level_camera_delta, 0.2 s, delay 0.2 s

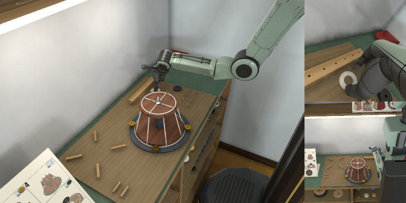R -17 731 1032, -15 99 -2, 1 2 100, 27, tips 20 24 149, 20 88 150, 8 53 90, -13 48 80. Base. Camera 779, -3 63 77, 100 5 0

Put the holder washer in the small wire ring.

R499513500501500501501t500500500i500500500m500500500r500500500 B500500500
